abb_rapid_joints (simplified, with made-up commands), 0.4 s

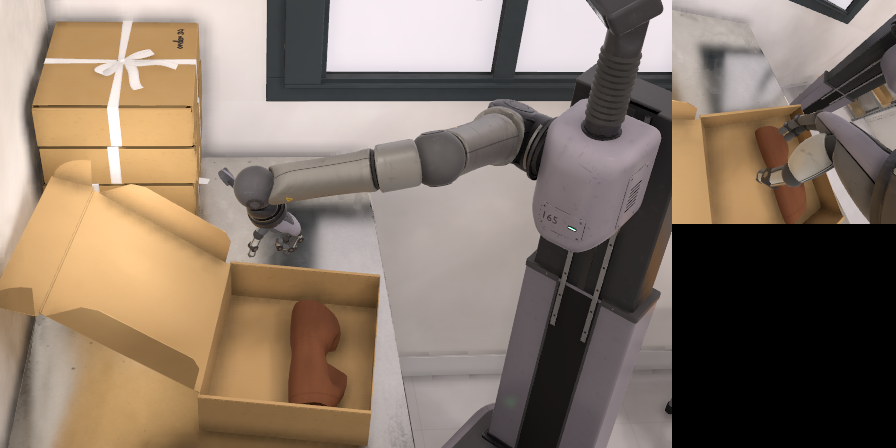R joints 111 -9 -61 71 -139 89 -27, 466 -382 233, 17 -26 -95, -92 30 -24, 55, tips 13 6 105, 20 73 105, 5 73 105, -8 34 55. Torso joints 829. Camera 1465 542 1409, -61 -48 -63, -65 76 5
MoveAbsJ [110.7,-8.8,-61.2,70.9,-139.3,89.0,-27.2], v10, fine, tool0;
g_MoveTo 54.5;
Set_thumb [12.6,5.7,104.8];
Set_index [19.6,72.8,105.2];
Set_middle [5.2,72.9,105.3];
Set_ring [-8.4,34.0,55.2];
Set_torso [829.1];

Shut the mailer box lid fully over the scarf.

MoveAbsJ [111.2,-9.0,-64.9,74.9,-143.4,72.1,-42.5], v150, fine, tool0;
g_MoveTo 48.2;
Set_thumb [12.7,10.4,104.8];
Set_index [19.7,69.3,105.2];
Set_middle [5.1,69.5,105.3];
Set_ring [-8.4,34.0,55.3];
